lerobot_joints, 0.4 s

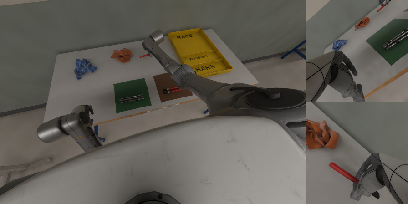R joints 47 14 -17 53 16 -58 17, 837 -226 847, 0 0 -100, 100 6 0, 2, tips 18 39 122, 19 65 123, 7 48 68, -11 46 60. L joints -11 -9 -3 144 -3 -97 -11, 395 260 887, 0 0 -100, -100 7 0, 14, tips 16 -29 123, 18 -72 124, 7 -47 80, -11 -43 71. Torso joints 785. Base. Camera 113 -19 1462, 41 -14 -90, -31 -95 0
{"right_j1.pos": 47.4, "right_j2.pos": 13.6, "right_j3.pos": -17.0, "right_j4.pos": 52.8, "right_j5.pos": 16.5, "right_j6.pos": -58.4, "right_j7.pos": 16.9, "right_grip.pos": 2, "right_thumb_x.pos": 17.8, "right_thumb_y.pos": 38.7, "right_thumb_z.pos": 121.7, "right_index_x.pos": 18.9, "right_index_y.pos": 64.7, "right_index_z.pos": 123.4, "right_middle_x.pos": 7.1, "right_middle_y.pos": 48.2, "right_middle_z.pos": 68.0, "right_ring_x.pos": -10.8, "right_ring_y.pos": 46.0, "right_ring_z.pos": 60.4, "left_j1.pos": -11.0, "left_j2.pos": -9.1, "left_j3.pos": -2.7, "left_j4.pos": 144.2, "left_j5.pos": -3.4, "left_j6.pos": -97.0, "left_j7.pos": -11.0, "left_grip.pos": 14, "left_thumb_x.pos": 16.1, "left_thumb_y.pos": -29.1, "left_thumb_z.pos": 122.6, "left_index_x.pos": 17.6, "left_index_y.pos": -71.8, "left_index_z.pos": 123.6, "left_middle_x.pos": 7.1, "left_middle_y.pos": -47.1, "left_middle_z.pos": 79.9, "left_ring_x.pos": -10.7, "left_ring_y.pos": -43.3, "left_ring_z.pos": 70.8, "t1.pos": 785.0, "forward.pos": 0.0, "left.pos": 0.0, "turn_left.pos": 0.0}

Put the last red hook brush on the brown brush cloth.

{"right_j1.pos": 45.1, "right_j2.pos": 13.9, "right_j3.pos": -16.5, "right_j4.pos": 57.6, "right_j5.pos": 15.2, "right_j6.pos": -61.0, "right_j7.pos": 18.1, "right_grip.pos": 0, "right_thumb_x.pos": 17.8, "right_thumb_y.pos": 43.8, "right_thumb_z.pos": 120.8, "right_index_x.pos": 19.6, "right_index_y.pos": 60.0, "right_index_z.pos": 121.7, "right_middle_x.pos": 7.1, "right_middle_y.pos": 47.7, "right_middle_z.pos": 68.7, "right_ring_x.pos": -10.8, "right_ring_y.pos": 45.7, "right_ring_z.pos": 60.7, "left_j1.pos": -11.0, "left_j2.pos": -9.1, "left_j3.pos": -2.8, "left_j4.pos": 144.3, "left_j5.pos": -3.4, "left_j6.pos": -97.0, "left_j7.pos": -11.0, "left_grip.pos": 14, "left_thumb_x.pos": 16.3, "left_thumb_y.pos": -29.8, "left_thumb_z.pos": 122.6, "left_index_x.pos": 17.5, "left_index_y.pos": -71.5, "left_index_z.pos": 123.5, "left_middle_x.pos": 7.1, "left_middle_y.pos": -47.2, "left_middle_z.pos": 80.1, "left_ring_x.pos": -10.7, "left_ring_y.pos": -43.3, "left_ring_z.pos": 70.9, "t1.pos": 785.0, "forward.pos": -0.1, "left.pos": 0.0, "turn_left.pos": 0.0}
